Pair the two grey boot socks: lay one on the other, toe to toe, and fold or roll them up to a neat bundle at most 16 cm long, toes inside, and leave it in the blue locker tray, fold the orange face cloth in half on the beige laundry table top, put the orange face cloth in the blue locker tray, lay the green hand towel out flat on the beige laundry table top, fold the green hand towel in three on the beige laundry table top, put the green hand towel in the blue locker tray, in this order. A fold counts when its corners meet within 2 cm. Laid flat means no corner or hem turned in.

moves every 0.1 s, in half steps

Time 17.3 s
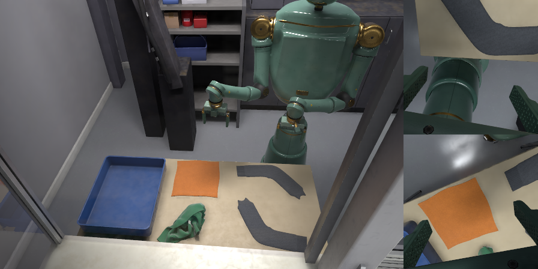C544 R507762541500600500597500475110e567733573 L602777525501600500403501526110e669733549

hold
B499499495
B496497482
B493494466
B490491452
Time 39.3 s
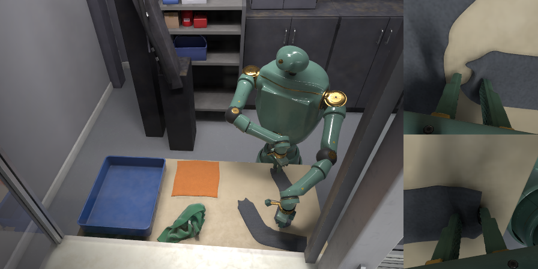C544 R591833520500600500462500593026e531756553 L584833436500600500552500585026e636769485

R493440515 L491440489
R495432514 L495430493
R499454508 L498452496
hold
R500498500
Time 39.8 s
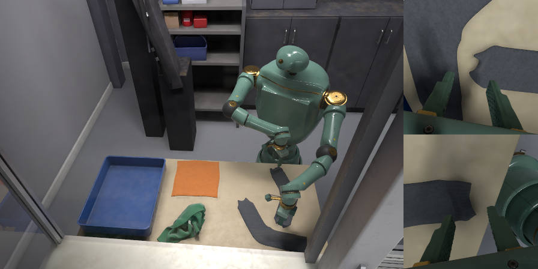C544 R590821523500600500462500593044e527747553 L583821434500600500552500585044e634763484

hold
hold
hold
L500498502
hold
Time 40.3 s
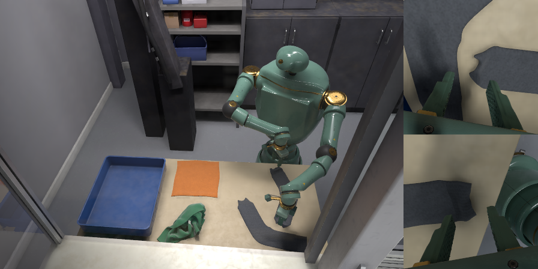C544 R590821523500600500462500593044e527747553 L582821434500600500552500585044e634763484

hold
L503498538
L505498575
L511498585
L509500581
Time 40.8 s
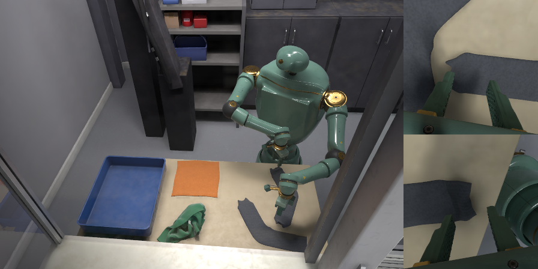C544 R590821523500600500462500593044e527747553 L584820448500600499552501585044e646769483

L506500551
L502500520
hold
hold
hold
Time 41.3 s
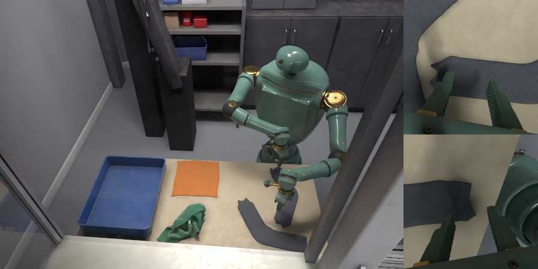C544 R590821523500600500462500593044e527747553 L584821453500600500552500585044e650770483

B501499501
B503497502
B506496504
B509494506
B511492508
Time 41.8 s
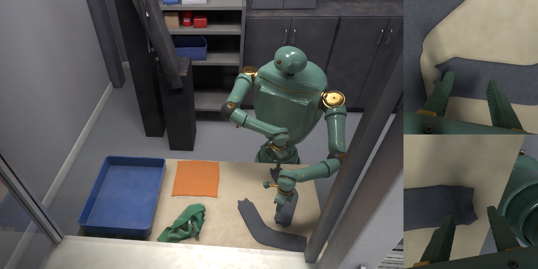C544 R588821521500600500461500592044e525747551 L583821451500600500551500586044e648770482

B513491510
B515489511
B517488512
B518487513
B520485515
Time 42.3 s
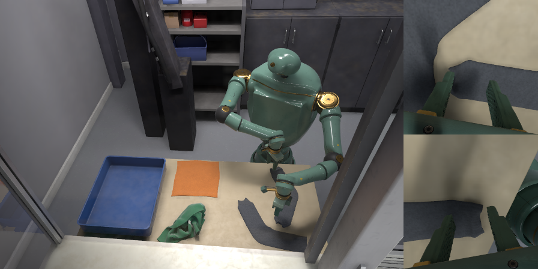C544 R581821516500600500457500590044e518747543 L580821446500600500547500588044e644770480

B522484516
B523484516
B523483517
B524483518
B524483517
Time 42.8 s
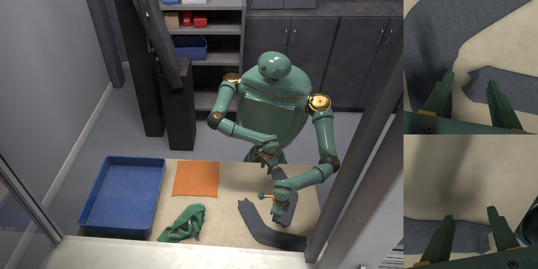C544 R572821508500600500451500587044e507747531 L575821438500600500541500591044e637770476

B525482518
B525483518
B524483517
B523483516
B522484516
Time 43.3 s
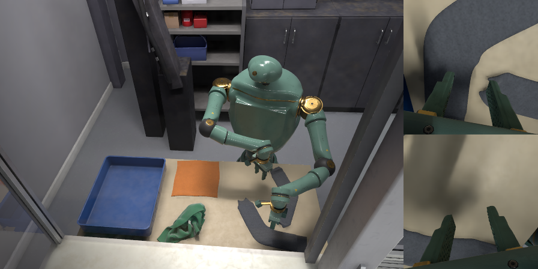C544 R564821499500600500445500584044e497747518 L571821429500600500535500594044e630770471

B521485516
B520486515
B518487513
B516489511
B514490510
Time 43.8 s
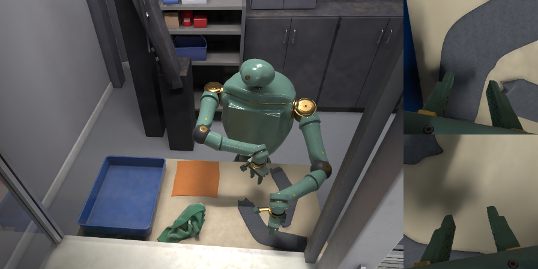C544 R557821492500600500441500581044e490747507 L569821422500600500530500595044e625770467

B511491508
B509493507
B508495506
B505497503
hold
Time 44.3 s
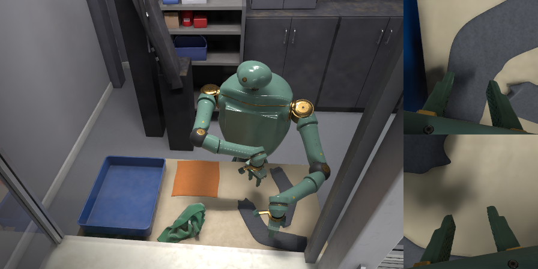C544 R555821489500600501439500579044e487747502 L568821419500600500528500596044e623770466

hold
hold
hold
R489504485500506500500 L529504492500534500500
R479506470500512500503 L559506487498568500500
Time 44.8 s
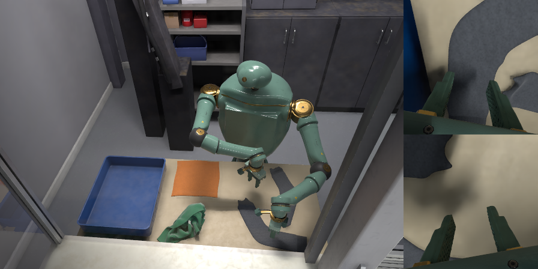C544 R553821487500600500442500581045e486747502 L572821419500600500544500590044e625771466

R475508464500516500500 L572508484498580500500
R475508464500516500500 L570508482496582498503
R475510466500514500500 L568508482484580497500
R475508466500516500500 L568508484472580496500
R477508466498516500500 L570506484467578491500
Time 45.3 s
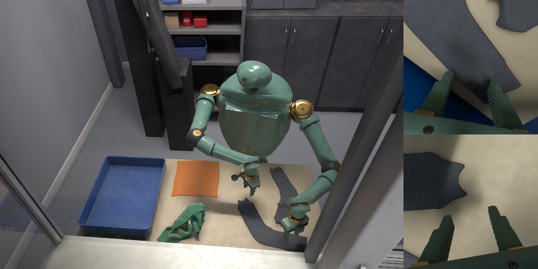C544 R546824477500600501455499589047e482749503 L591824414499599486594505533047e640775471

R475508464498516500500 L572506484467580487500
R475508464500514500500 L568506484473578484500
R477508466500514500500 L564506484479572482500
R486504481 L539504491489546487500
R494500495 L512500499
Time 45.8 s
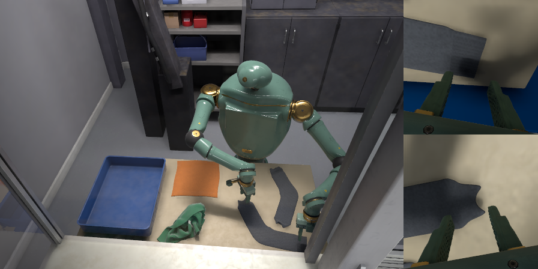C544 R541826469500600501465500593047e481751504 L606825410497595469597494475047e655775480

hold
hold
hold
hold
R496520500 L500518504502498500500
R492538499500498500500 L501538506504494502500
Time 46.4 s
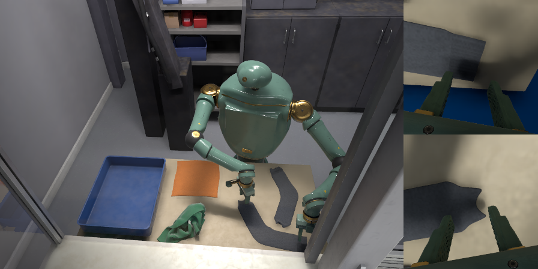C544 R540829469500600500464500593047e481752504 L606828411498596470597495476047e655776480

R490542501 L501542506504494502500
R492536501 L502534504
R496526502 L500528504502498500500
R500518500498498500492 L498520502502498500491
R500514498 L496510502
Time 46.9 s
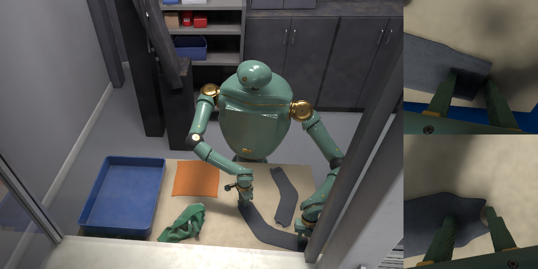C544 R539835468501600499463501593039e480758505 L606836411498596472598496479038e654779481

R500514496502500502490 L494504501500500500491
R503514494 L490504501
R503514494504500500490 L490504501500500500490
R503514492 L490504501
R503514492502500500491 L490504501502500498491
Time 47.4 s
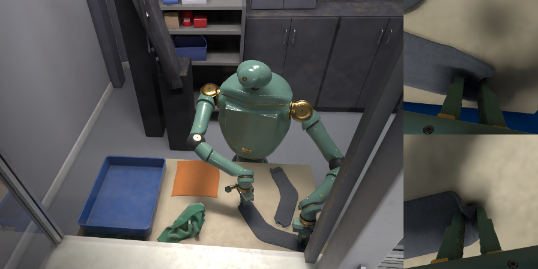C544 R540835466501600499463501593009e482758504 L603836412497596472598497479010e653780481

R503514490 L490504501
R503514494502500500495 L490504501502500500495
R503514492 L490504501502500500495
R503514492 L492502501
L494502501
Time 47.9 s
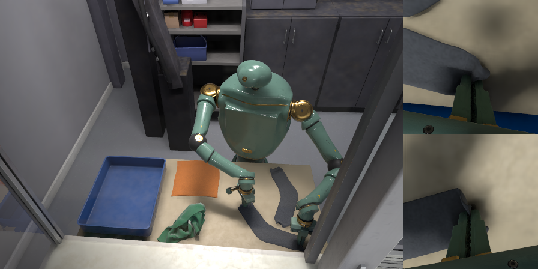C544 R541835464500600499463501593003e484759504 L601836413498596474598497479003e651780480

R500512498
hold
hold
R500476500 L500466500
R500440500 L500430500
R500418500 L500412500
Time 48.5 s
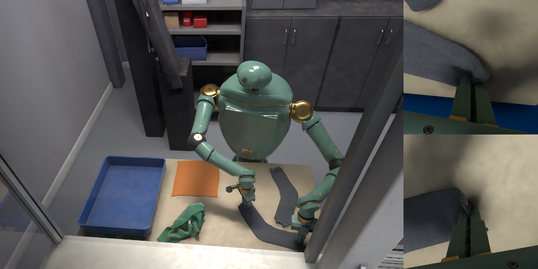C544 R541829463501600500463501593003e483755503 L601829412498596474598497479003e652777479

R500414502 L500412504
R500414500 L502412502
R500422500502500502500 L502420500
R500450502 L500450500
L500482502
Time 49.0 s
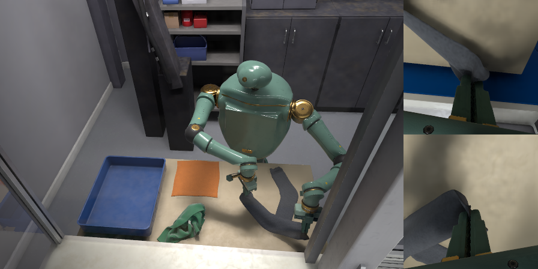C544 R541809464500600500463500593003e481742503 L601808412498596473598497479003e654769476

hold
R500500500
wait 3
L500500500
hold
B500500501
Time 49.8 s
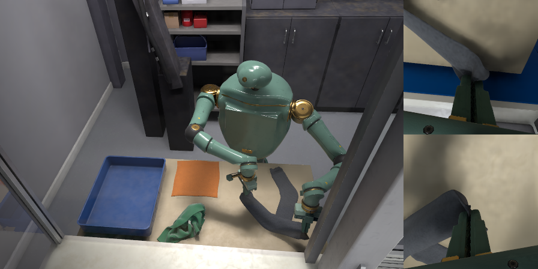C544 R541809464500600500463500593003e481742503 L601808412498596474598497479003e654768475

B499500507
B497500517
L502498502500502500500 B496500528
B494500538
B492500549
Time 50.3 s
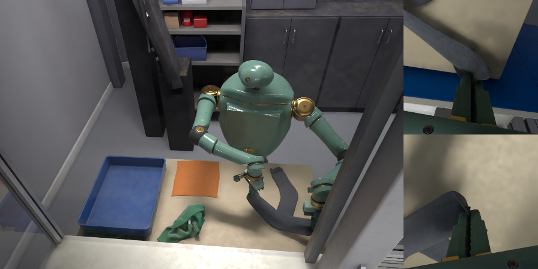C544 R551809464500600500456500590003e488742498 L615808418500597474599496487003e662768485

B491500557
B490500564
B489499569
B488499575
B488500577
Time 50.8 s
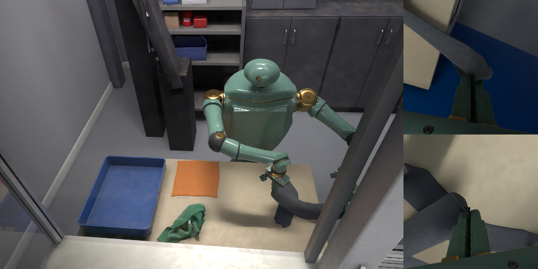C544 R581809470500600500435500576003e512742487 L654808441506597475599497512003e683768518

B488500576
B488499575
B488499574
B489500568
B490500562
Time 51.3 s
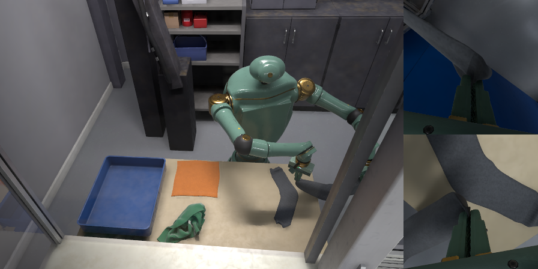C544 R611809485500600500416500554003e540742482 L690808478513596477592497539003e696768560

B492500554
B493500545
B494500534
B496500524
B498500513
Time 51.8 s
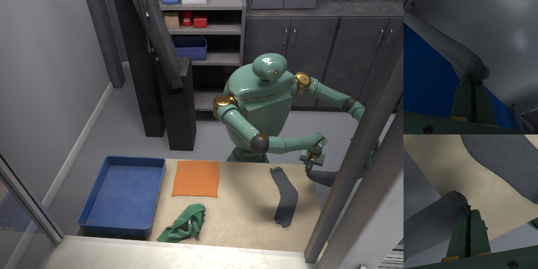C544 R626809497500600500409500540003e556742483 L705808503516596480585497553003e698768585

hold
hold
hold
hold
hold
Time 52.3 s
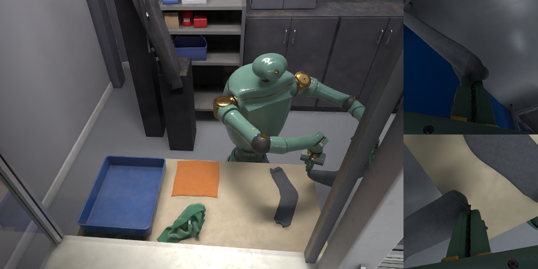C544 R627809498500600500408500540003e557742483 L705808504517597480584497554003e698768585

hold
hold
hold
hold
hold
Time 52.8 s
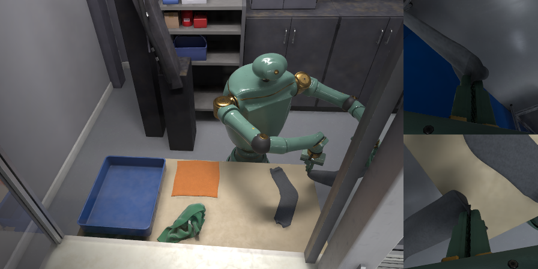C544 R627809497500600500408500540003e557742483 L705808503517597480584497554003e698768585

hold
hold
hold
R475498462500480500500 L463500515499480506500
R453500424500460500500 L425500530499462512500
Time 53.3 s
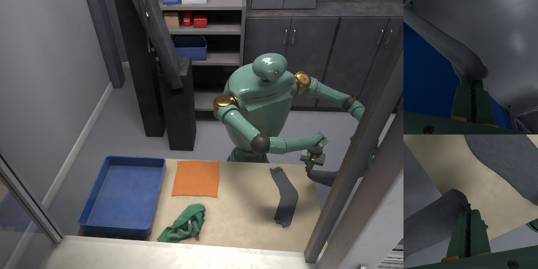C544 R625809494500600500406500534003e555742482 L702808505516597481581498559003e698768586

R444500411500454498500 L409498532501456514500
R449500415500454498500 L407500532503454514500
R457500418500456500500 L407500530503454514500
R463500420498456500500 L403500528503456514500
R466500425498456500500 L398500523503458514500
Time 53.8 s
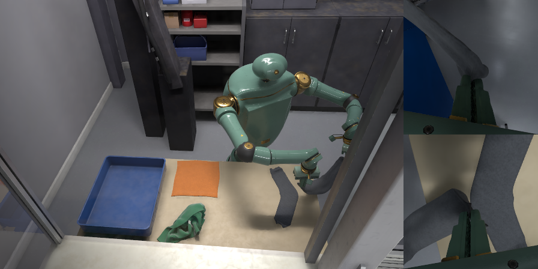C544 R612809471500600500400500491003e540748476 L677808513511598487549506587003e699766585

R468500429500456500500 L394502521503458512500
R474500433500458498500 L394500519503458510500
R479500440498460498500 L394500515505458510500
R483498446498460500500 L395500509505460510500
R484500448498462500500 L395500507503462510500
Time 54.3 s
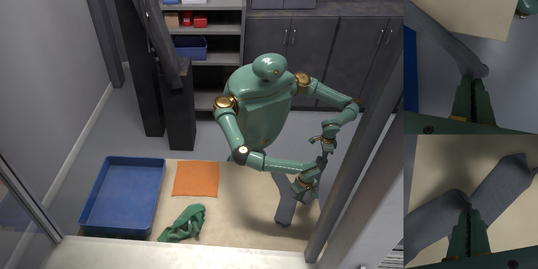C544 R604809453500600501412500453003e536752475 L649809517506600493511506599003e695763572

R488500453498462498500 L393500505505462508500e464494427
R490500457498462498500 L396500501505462508500e456494424
R490500459498462500500 L394500497505462508500e451490423
R491504465500464500500 L396504495505464507500e444492427
R494518475500468498500 L408518500504468504500e443506441
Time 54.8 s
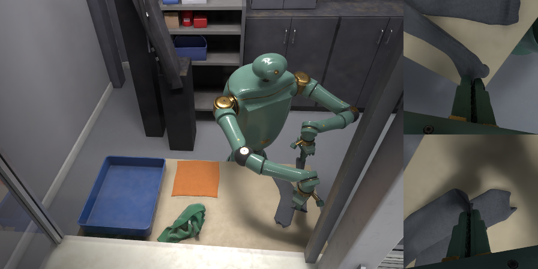C544 R601809441500600501434500425003e538754476 L620809517502600499475502597003e683761551

R493536485498472498500 L417536505502472504500e448524455
R486548495498480500500 L433548508502480504500e454538472
R476552500498490500500 L447552507500488502500
R468546501500496500500 L453548508500496502500
R460540500 L457540506
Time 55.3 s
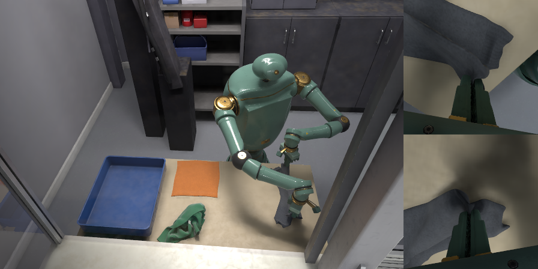C544 R596822439500600500446500416003e535761477 L602822519501600501460500592003e670769543

R458536498 L459538504
R458538498e460514498 L459538504
R458536498 L459538506
R462534499 L461534505
R476520500 L476520504
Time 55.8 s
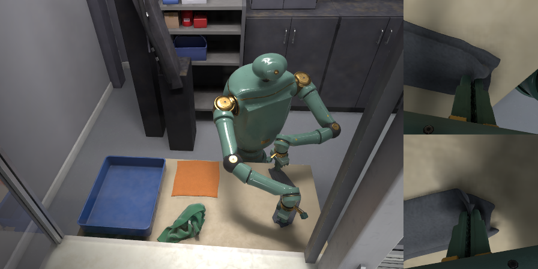C544 R585832439500600500446500416003e524766476 L591832520500600500460500592003e660778541

hold
R500500502
hold
L500500500
R500498500
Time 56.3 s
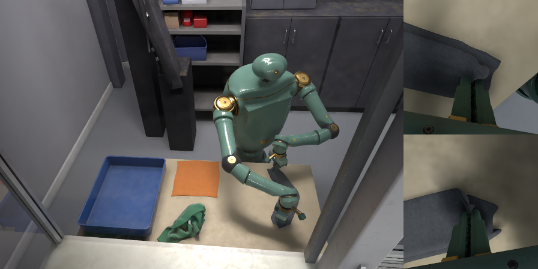C544 R584833439500600501446500416003e524766477 L590833520500600500460500592003e660778541

R500498500498500500523 L500500500500500500523
hold
hold
L500498502
hold
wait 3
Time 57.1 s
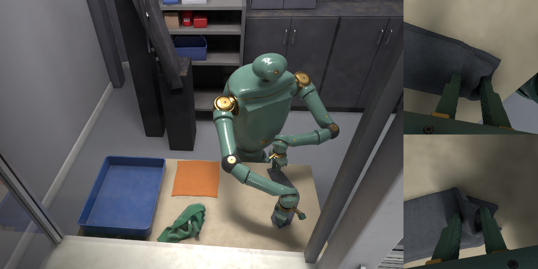C544 R584833438500600500446500416026e523766476 L590833520500600500460500592026e660778541

R498490498 L499490506
R495474490 L497476514
R493454485500500500518 L494456518500500500518e503474486
R495438488 L495438516e502458480
R497444492 L497446510e502458482
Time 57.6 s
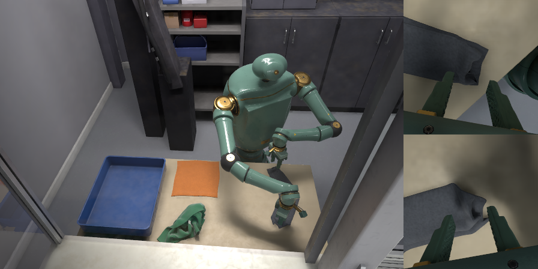C544 R583822436500600500446500416044e522762475 L590822523500600500460500592044e660772538

R498472496 L499472506
hold
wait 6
L500500500
hold
hold
